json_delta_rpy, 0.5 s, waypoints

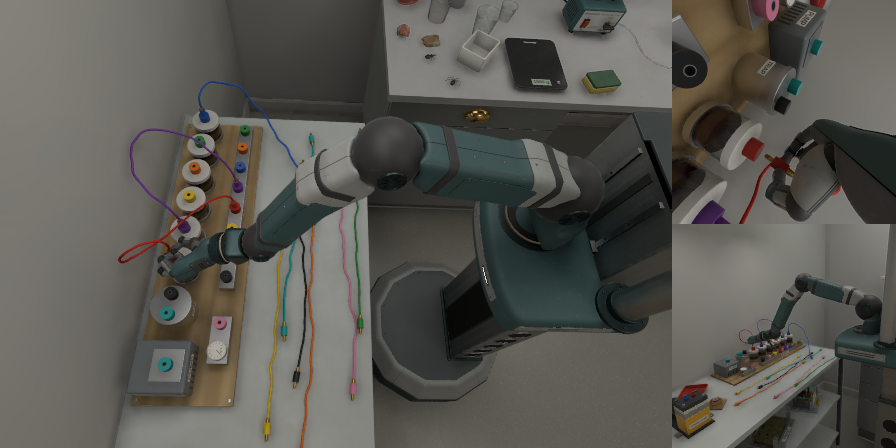R 801 19 143, 76 -54 -36, 56 82 -5, 3, tips 21 34 106, 19 58 109, 7 46 62. Base. Camera 477 358 994, -5 -44 -90, -100 -1 6

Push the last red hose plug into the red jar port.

{"arm": {"position": {"x": -2.3, "y": 0.4, "z": -10.1}, "rotation": {"roll": -4.1, "pitch": 4.2, "yaw": 1.4}, "grip": 0.00, "thumb": {"thumb_x": -0.5, "thumb_y": 5.2, "thumb_z": -2.2}, "index": {"index_x": 1.2, "index_y": -8.5, "index_z": -4.5}, "middle": {"middle_x": 0.0, "middle_y": 0.1, "middle_z": 0.3}}}
